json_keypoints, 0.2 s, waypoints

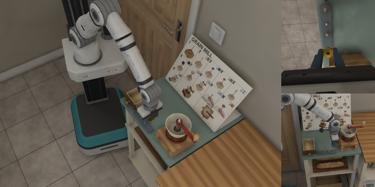R 560 210 94, 0 0 -100, -31 95 0, 26. Base. Camera 1183 -17 1224, -56 17 -81, 28 96 0
{"arm": {"points": [560.9, 210.2, 213.7, 567.6, 188.2, 93.7, 553.1, 232.3, 93.8]}, "base": [0.0, 0.0, 0.000]}

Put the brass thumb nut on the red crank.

{"arm": {"points": [565.5, 216.0, 266.8, 569.6, 207.0, 146.8, 560.3, 225.0, 146.8]}, "base": [-0.1, 0.0, 0.000]}
